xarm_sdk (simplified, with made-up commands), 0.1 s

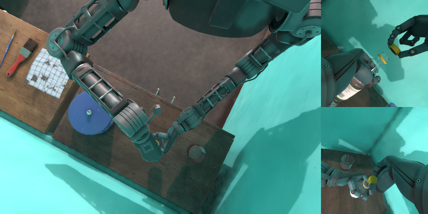R 521 -111 247, 0 0 -100, 79 62 0, 23, tips 14 27 124, 23 66 125, 5 65 125, -10 43 56. L 533 -145 152, 28 -96 1, -96 -28 -7, 8, tips 17 -27 123, 20 -52 124, 4 -48 122, -12 -55 121. Base. Camera 455 -102 1025, -10 -2 -99, -22 98 0
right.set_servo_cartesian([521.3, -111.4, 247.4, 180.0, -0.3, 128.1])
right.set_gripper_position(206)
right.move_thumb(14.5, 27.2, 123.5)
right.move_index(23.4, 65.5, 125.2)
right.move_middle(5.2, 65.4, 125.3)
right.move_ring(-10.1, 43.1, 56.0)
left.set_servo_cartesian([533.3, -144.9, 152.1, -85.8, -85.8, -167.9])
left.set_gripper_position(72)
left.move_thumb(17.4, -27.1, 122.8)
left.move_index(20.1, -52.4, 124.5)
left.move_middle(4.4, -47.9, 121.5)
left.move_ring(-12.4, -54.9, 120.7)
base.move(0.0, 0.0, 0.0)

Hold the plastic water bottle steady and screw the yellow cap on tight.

right.set_servo_cartesian([519.1, -110.9, 241.4, 180.0, -0.3, 128.1])
right.set_gripper_position(74)
right.move_thumb(16.5, 51.2, 114.8)
right.move_index(21.5, 51.9, 121.0)
right.move_middle(5.2, 53.6, 120.8)
right.move_ring(-10.1, 43.2, 56.0)
left.set_servo_cartesian([530.2, -144.5, 142.2, -81.4, -86.4, -172.3])
left.set_gripper_position(0)
left.move_thumb(14.4, -49.1, 116.8)
left.move_index(19.6, -39.1, 119.4)
left.move_middle(4.4, -48.5, 121.3)
left.move_ring(-12.1, -51.9, 119.7)
base.move(0.1, 0.0, 0.0)
